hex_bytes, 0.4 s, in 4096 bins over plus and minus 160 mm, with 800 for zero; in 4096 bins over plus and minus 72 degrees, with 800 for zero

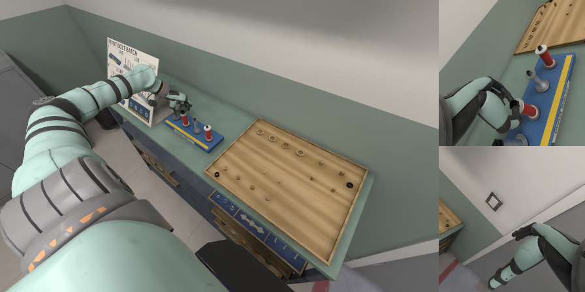R 506 72 -24, 0 100 0, 64 0 76, 81, tips 13 -10 103, 18 89 104, 3 90 105. L -183 487 587, -1 100 0, -92 -1 -38, 5, tips 15 -26 90, 15 -51 91, 6 -37 54. Base. Head 40 47. Camera 580, -4 77 63, 100 6 0

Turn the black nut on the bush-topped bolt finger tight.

80580D8038008008000008008008008008008008008008008117F07FA80C7F7A56FFF800800800800800800800800800800800800800800
